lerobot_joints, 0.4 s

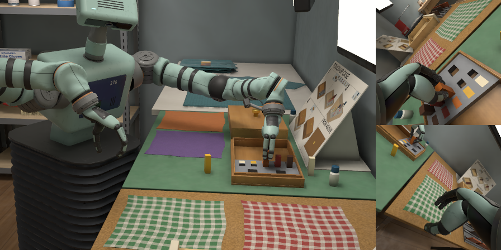R joints 37 113 -8 128 110 -60 49, 486 -301 142, 0 0 -100, 96 30 0, 44, tips 13 11 104, 20 67 105, 5 68 105. L joints 91 36 -40 55 106 -88 -1, 716 101 64, -4 2 -100, -54 84 4, 12, tips 13 -26 105, 20 -50 105, 5 -51 105. Torso joints 107. Base. Camera 1278 -1058 553, -56 77 -30, 80 59 1
{"right_j1.pos": 37.0, "right_j2.pos": 113.4, "right_j3.pos": -7.6, "right_j4.pos": 128.0, "right_j5.pos": 110.5, "right_j6.pos": -60.2, "right_j7.pos": 49.2, "right_grip.pos": 54, "right_thumb_x.pos": 12.7, "right_thumb_y.pos": 11.3, "right_thumb_z.pos": 104.2, "right_index_x.pos": 19.8, "right_index_y.pos": 67.2, "right_index_z.pos": 105.1, "right_middle_x.pos": 5.2, "right_middle_y.pos": 67.9, "right_middle_z.pos": 105.0, "left_j1.pos": 90.8, "left_j2.pos": 36.2, "left_j3.pos": -39.8, "left_j4.pos": 54.7, "left_j5.pos": 106.0, "left_j6.pos": -88.5, "left_j7.pos": -1.3, "left_grip.pos": 14, "left_thumb_x.pos": 12.8, "left_thumb_y.pos": -26.3, "left_thumb_z.pos": 104.6, "left_index_x.pos": 19.9, "left_index_y.pos": -50.3, "left_index_z.pos": 105.2, "left_middle_x.pos": 5.5, "left_middle_y.pos": -50.7, "left_middle_z.pos": 105.3, "t1.pos": 106.7, "forward.pos": 0.0, "left.pos": 0.0, "turn_left.pos": 0.0}

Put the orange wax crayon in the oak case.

{"right_j1.pos": 37.0, "right_j2.pos": 113.4, "right_j3.pos": -7.6, "right_j4.pos": 128.0, "right_j5.pos": 110.5, "right_j6.pos": -60.1, "right_j7.pos": 49.1, "right_grip.pos": 55, "right_thumb_x.pos": 12.8, "right_thumb_y.pos": 11.0, "right_thumb_z.pos": 104.2, "right_index_x.pos": 19.8, "right_index_y.pos": 67.4, "right_index_z.pos": 105.1, "right_middle_x.pos": 5.2, "right_middle_y.pos": 67.6, "right_middle_z.pos": 105.4, "left_j1.pos": 88.3, "left_j2.pos": 37.0, "left_j3.pos": -39.4, "left_j4.pos": 58.0, "left_j5.pos": 103.8, "left_j6.pos": -85.3, "left_j7.pos": -2.1, "left_grip.pos": 0, "left_thumb_x.pos": 13.8, "left_thumb_y.pos": -36.8, "left_thumb_z.pos": 101.8, "left_index_x.pos": 18.9, "left_index_y.pos": -44.7, "left_index_z.pos": 103.5, "left_middle_x.pos": 4.6, "left_middle_y.pos": -45.9, "left_middle_z.pos": 103.6, "t1.pos": 106.7, "forward.pos": 0.0, "left.pos": 0.0, "turn_left.pos": 0.0}
